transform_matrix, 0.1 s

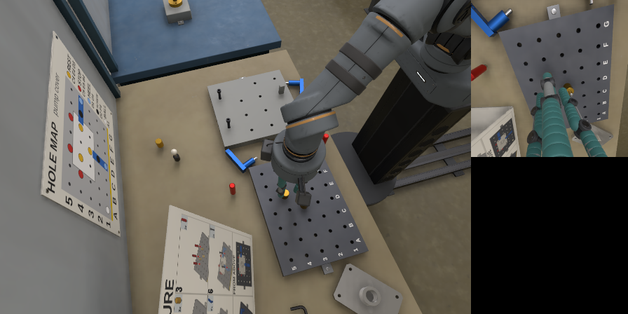R 561 257 948, -1 0 -100, -87 -50 1, 32. Base. Camera 731 486 1606, -9 -47 -88, -96 26 -4
matrix: 0.496 -0.868 -0.011 0.561 -0.868 -0.496 -0.003 0.257 -0.003 0.011 -1.000 0.948; gripper: 0.032
base: 0.000 0.000 0.000

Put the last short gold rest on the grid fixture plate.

matrix: 0.497 -0.868 -0.012 0.561 -0.868 -0.496 -0.004 0.257 -0.003 0.012 -1.000 0.948
base: 0.005 0.000 0.000
